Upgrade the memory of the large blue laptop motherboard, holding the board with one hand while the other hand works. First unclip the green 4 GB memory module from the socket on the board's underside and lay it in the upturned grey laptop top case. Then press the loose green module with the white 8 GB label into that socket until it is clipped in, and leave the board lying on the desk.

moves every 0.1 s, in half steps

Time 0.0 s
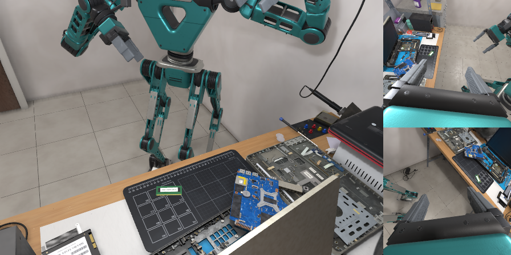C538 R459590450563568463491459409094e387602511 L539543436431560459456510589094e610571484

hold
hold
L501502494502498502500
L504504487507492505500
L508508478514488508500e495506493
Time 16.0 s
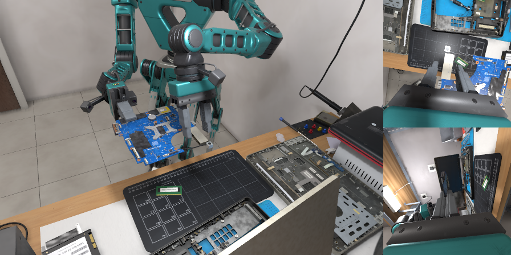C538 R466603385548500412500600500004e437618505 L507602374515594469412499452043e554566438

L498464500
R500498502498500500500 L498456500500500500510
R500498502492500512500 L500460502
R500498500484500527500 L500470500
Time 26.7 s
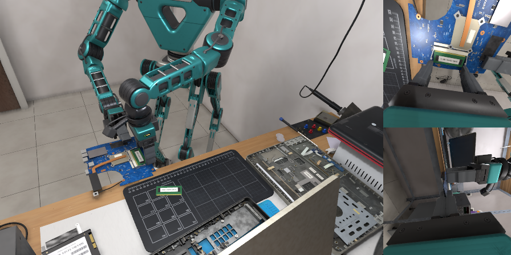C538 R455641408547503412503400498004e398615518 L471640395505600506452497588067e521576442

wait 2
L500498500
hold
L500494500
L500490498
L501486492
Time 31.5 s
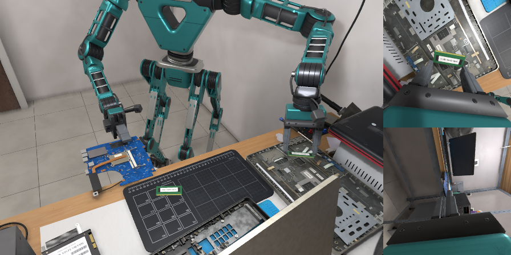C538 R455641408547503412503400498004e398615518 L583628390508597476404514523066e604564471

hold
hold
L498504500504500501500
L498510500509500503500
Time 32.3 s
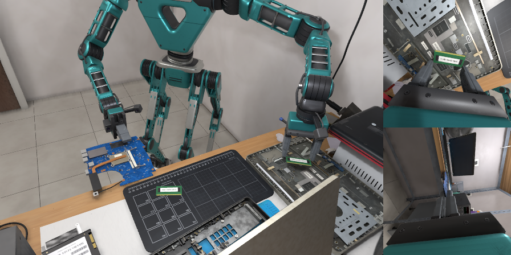C538 R455641408547503412503400498004e397615518 L583634390504600496403505523066e599568464

L500528500525500504500
L498522500519500503500
L500518502511500502500
L500514500504500501500
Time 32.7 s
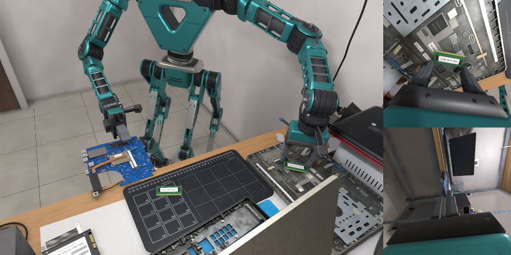C538 R455641408547503412503400498004e397615518 L583639390501600509403499524066e591571458

L502510500
L500506500500500500511
hold
hold
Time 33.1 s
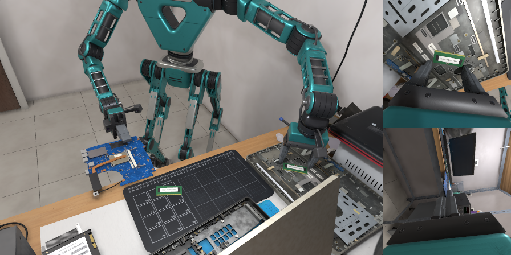C538 R455641408547503412503400498004e397615518 L583640390501600509403499524077e591572457

hold
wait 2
L500494500
L500488500
L494482499498500500500
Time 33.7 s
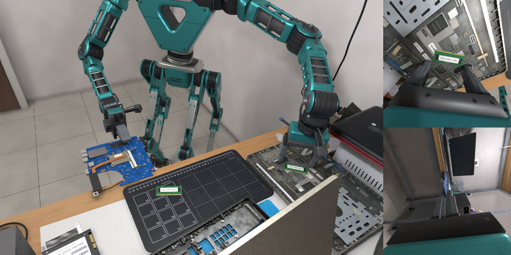C538 R455641408547503412503400498004e397615518 L583639390501600509403499524077e591572457

L485478496496498501503
L472474491492496501500
L455472485488496502500
L434474481482494501500
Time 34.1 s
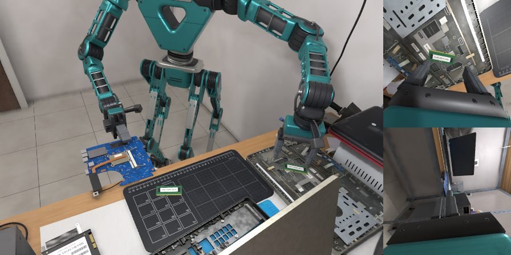C538 R455641408547503412503400498004e397615518 L576634388500600503402500522080e592570458

L419478477478492502500
L407482475476492504500
L398484473474492504500
L396484471474492502500
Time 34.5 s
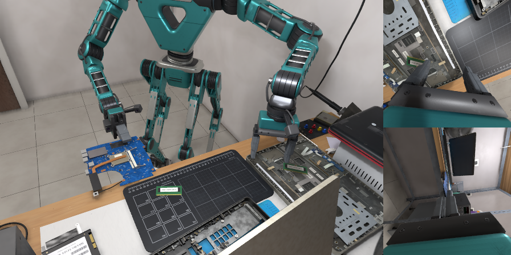C538 R455641408547503412503400498004e398615518 L556629383499599485401502515080e590571457

L398486471474490502500
L398490473478490504500
L398494473482492503500
L398500471486492502500
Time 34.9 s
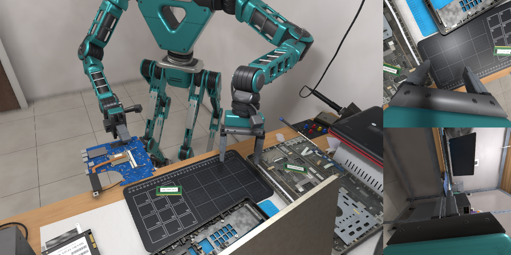C538 R455641408547503412503400498004e397615518 L534627376499595469400502508080e581574450

L400504471488490502500
L400508473492490501500
L400508473494490501500
L402510474494492501500
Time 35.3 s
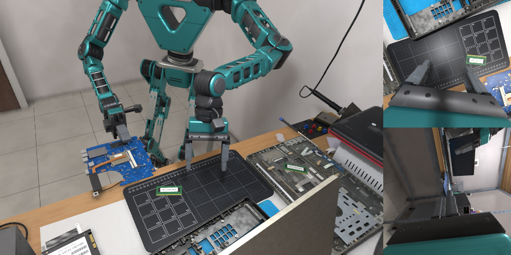C538 R455641408548503412503400498004e397615518 L512628369501593463400501500080e563577443

L408508475496492501500
L423508479496494501500
L436506483496494501500
L457504487
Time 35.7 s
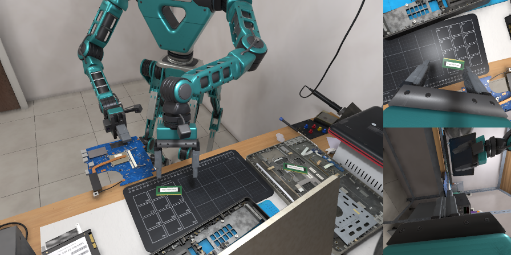C538 R455641408548503412503400498004e397615518 L494630364503592460400501495080e544577439

L472502493498498500500
L487502496
hold
hold
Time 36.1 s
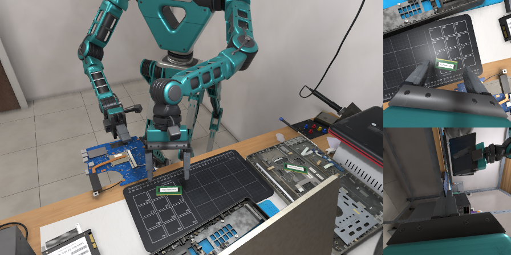C538 R455641408547503412503400498004e397615518 L490631363503591460400501494080e539576439

hold
hold
L500506500
L500514498502500502497
L499524496504500501500
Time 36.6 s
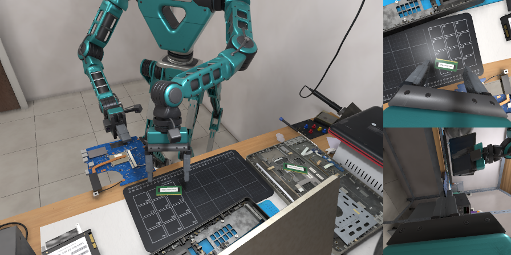C538 R455641408547503412503400498004e397615518 L490633363502592461400500494078e538577439

L501530494
L499530494502500500500
L499526496502500500500
L500520498
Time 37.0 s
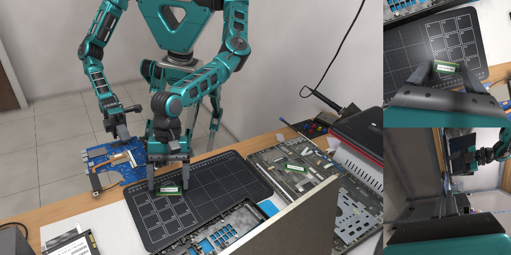C538 R455641408548503412503400498004e397615518 L490639362503593462400500494077e534578440

L500514498
L502508498
L500506498
hold
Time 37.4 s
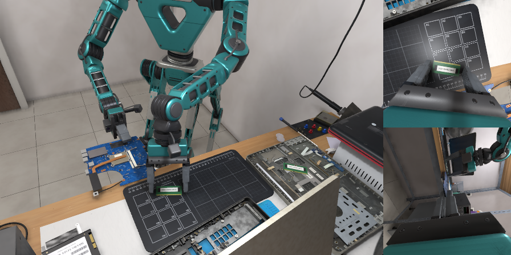C538 R455641408547503412503400498004e397615518 L490640362503593462400500494077e533579440

hold
L500502500502500500478
hold
L500502500500500500500
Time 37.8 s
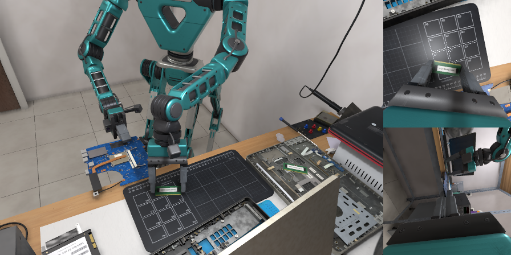C538 R455641408547503412503400498004e398615518 L490640362502593463400500494067e532579440

hold
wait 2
L502498500
L502496500
L507492503500504500500
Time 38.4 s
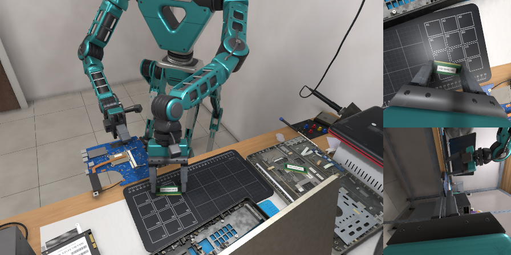C538 R455641408547503412503400498004e397615518 L490640362502593463400500494066e533579440

L514488510500508500500
L527492518500516500500
L537496526500524500500
L544500531500526500500
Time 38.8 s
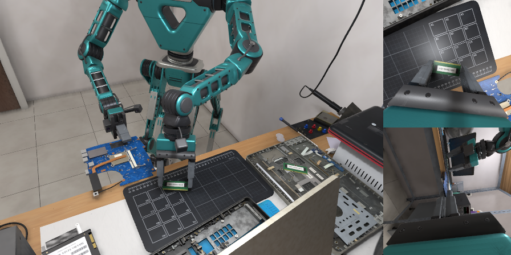C538 R455641408547503412503400498004e397615518 L496638365498593462400500506066e546580441

L544500533500528502500
L542502531502526502500
L537502524502522500500
L523506516500514500500
